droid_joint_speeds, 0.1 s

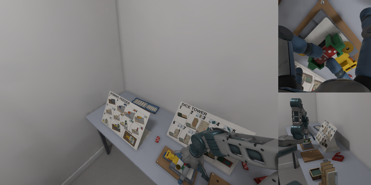R joints 53 -88 -1 147 -1 33 -33, 339 -4 81, 0 1 -100, 37 93 1, 16, tips 0 -18 127, 97 0 156, 0 17 127, -98 0 155. Torso joints 590. Base. Camera 24 188 777, 78 23 -58, 29 -96 0

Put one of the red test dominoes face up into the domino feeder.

[-0.25, 0.27, -0.14, 0.15, 0.00, -0.02, -0.02, 0.99, 0.000, 0.000, 0.000, 0.000, 0.000, 0.000, 0.000, 0.000, 0.000, 0.000, 0.000, 0.000, -0.026, 0.000, 0.000, 0.00]
